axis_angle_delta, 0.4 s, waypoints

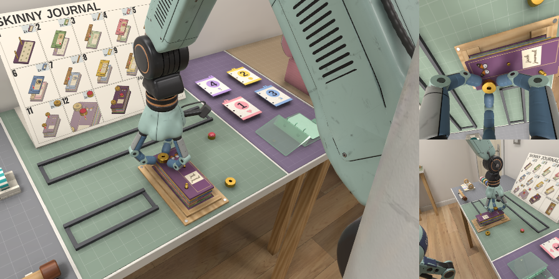R 449 -8 47, 0 0 -100, -71 70 0, 29, tips 0 -23 132, 19 11 132, -20 11 132. Base. Camera -40 278 582, 59 -50 -64, -59 -80 7

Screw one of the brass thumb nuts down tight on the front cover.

position: 0.0 0.0 0.0; rotation: 0.00 0.00 1.00 30.4; gripper: 1.5; thumb: 0.0 0.7 0.0; index: -0.7 -0.4 0.0; middle: 0.7 -0.3 0.0
base: 0.0 0.0 0.0
